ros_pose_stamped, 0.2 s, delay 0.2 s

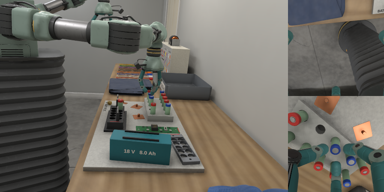R 530 -279 114, -1 0 -100, 24 97 0, 29, tips 0 -23 146, 20 11 146, -19 11 146. L 441 104 330, 0 0 -100, 0 -100 0, 142, tips 0 82 147, 71 -41 147, -71 -41 147. Base. Camera 60 -1074 379, 46 83 -30, 88 -47 6
right_pose: {position: {x: 0.5304, y: -0.2794, z: 0.1135}, orientation: {x: -0.119, y: -0.993, z: 0.000, w: 0.003}}
right_gripper: {position: 0.0292}
right_thumb: {thumb_x: 0.0000, thumb_y: -0.0228, thumb_z: 0.1463}
right_index: {index_x: 0.0196, index_y: 0.0110, index_z: 0.1462}
right_middle: {middle_x: -0.0194, middle_y: 0.0115, middle_z: 0.1461}
left_pose: {position: {x: 0.4408, y: 0.1037, z: 0.3302}, orientation: {x: -1.000, y: 0.000, z: 0.001, w: 0.000}}
left_gripper: {position: 0.1421}
left_thumb: {thumb_x: 0.0000, thumb_y: 0.0820, thumb_z: 0.1466}
left_index: {index_x: 0.0711, index_y: -0.0410, index_z: 0.1465}
left_middle: {middle_x: -0.0711, middle_y: -0.0410, middle_z: 0.1465}
base: {forward: 0.0000, left: 0.0000, turn_left: 0.000}

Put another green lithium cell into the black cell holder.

right_pose: {position: {x: 0.5347, y: -0.2790, z: 0.1084}, orientation: {x: -0.127, y: -0.992, z: -0.001, w: 0.003}}
right_gripper: {position: 0.0293}
right_thumb: {thumb_x: 0.0000, thumb_y: -0.0229, thumb_z: 0.1463}
right_index: {index_x: 0.0193, index_y: 0.0107, index_z: 0.1461}
right_middle: {middle_x: -0.0190, middle_y: 0.0113, middle_z: 0.1461}
left_pose: {position: {x: 0.4402, y: 0.1033, z: 0.3305}, orientation: {x: -1.000, y: 0.000, z: 0.001, w: 0.000}}
base: {forward: 0.0000, left: 0.0001, turn_left: 0.000}
